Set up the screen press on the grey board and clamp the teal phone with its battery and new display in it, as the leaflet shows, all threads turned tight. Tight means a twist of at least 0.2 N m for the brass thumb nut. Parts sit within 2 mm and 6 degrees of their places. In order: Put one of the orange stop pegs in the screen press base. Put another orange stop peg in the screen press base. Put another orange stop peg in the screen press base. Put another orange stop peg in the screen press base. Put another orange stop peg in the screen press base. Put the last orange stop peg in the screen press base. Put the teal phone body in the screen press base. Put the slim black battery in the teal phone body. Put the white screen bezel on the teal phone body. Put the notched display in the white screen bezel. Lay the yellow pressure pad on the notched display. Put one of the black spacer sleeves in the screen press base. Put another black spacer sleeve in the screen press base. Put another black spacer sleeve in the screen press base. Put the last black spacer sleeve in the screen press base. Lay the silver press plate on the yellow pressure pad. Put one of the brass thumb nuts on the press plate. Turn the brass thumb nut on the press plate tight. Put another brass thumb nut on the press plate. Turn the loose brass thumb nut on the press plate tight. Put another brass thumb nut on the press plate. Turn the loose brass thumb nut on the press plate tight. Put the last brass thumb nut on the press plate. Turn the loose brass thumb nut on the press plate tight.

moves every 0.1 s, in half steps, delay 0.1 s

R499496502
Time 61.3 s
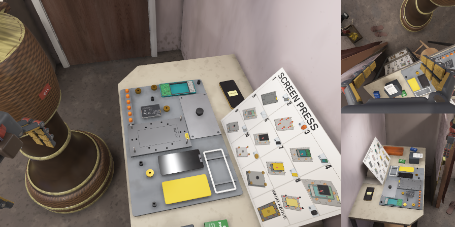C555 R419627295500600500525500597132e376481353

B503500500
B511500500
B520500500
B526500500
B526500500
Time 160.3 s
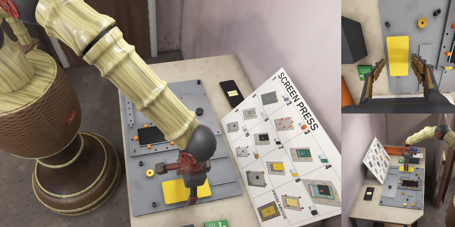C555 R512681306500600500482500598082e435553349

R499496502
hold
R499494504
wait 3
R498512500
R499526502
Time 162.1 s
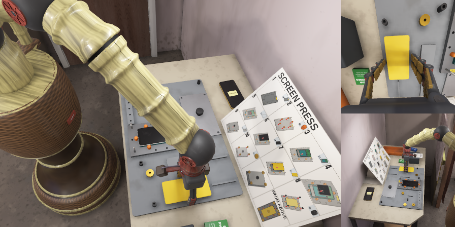C555 R512686306500600500483500598075e436556349

hold
hold
R498498500500500498494
hold
hold
R499498502
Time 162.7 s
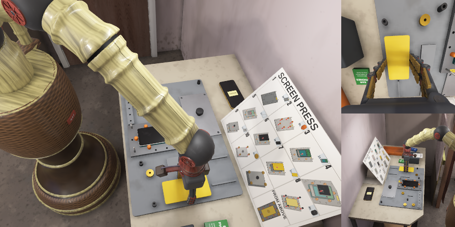C555 R512686306501600500483500599071e436556348

hold
hold
R497478503
R495456505
R488436526
R474436552
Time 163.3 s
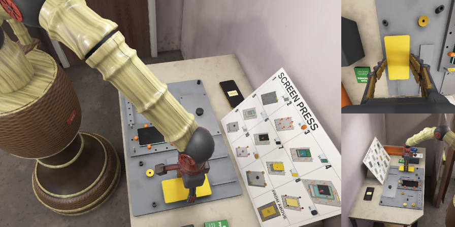C555 R511681307501600500483500599071e433550351

R464452575
R459472591
R456492596
R456496596
R454498596
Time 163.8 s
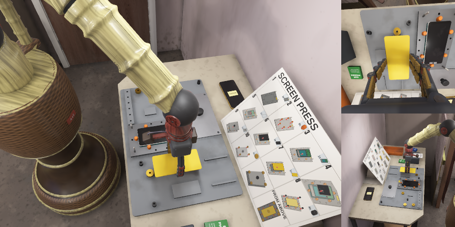C555 R501673328501600499483501599071e425536364

R454496594
R457502589
R461508580
R468518562
R478524543
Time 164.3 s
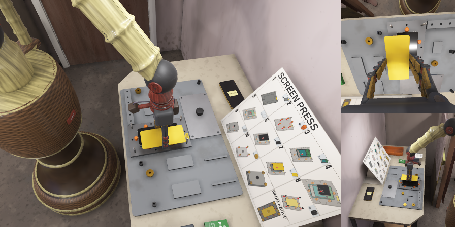C555 R491675351501600499483501599071e420530374

R487522522
R492516508
Re519506495
hold
hold
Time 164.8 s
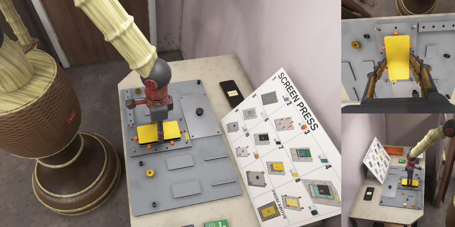C555 R488680356501600500483500598071e422531375

hold
R498498500
hold
hold
R498496499
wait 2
R497498497
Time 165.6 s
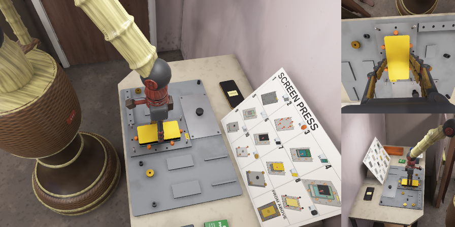C555 R488679356501600500483500598071e422531375

hold
R497498497
hold
R498496499
hold
R498500499
R498508499
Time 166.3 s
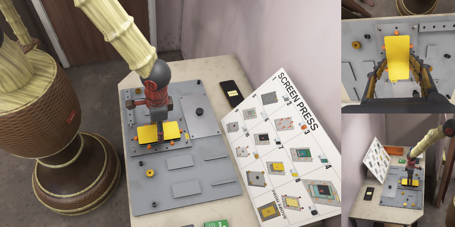C555 R488680355501600500483500598071e422531375

R498512499
R500508500
R500502500500498500500
hold
R498496499500500500500
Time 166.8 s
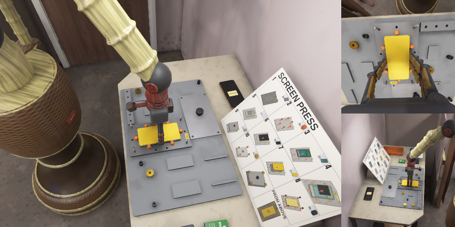C555 R488682355500600500482500598071e423532374

hold
R498496499
R498496499500500500510
R498496499500500500506
hold
R498498500
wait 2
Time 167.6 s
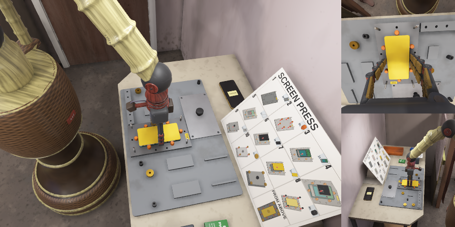C555 R488682355500600500482500598078e423533374

hold
hold
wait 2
R498478499500500500460
R494460493500500500460
R485446473500500500460
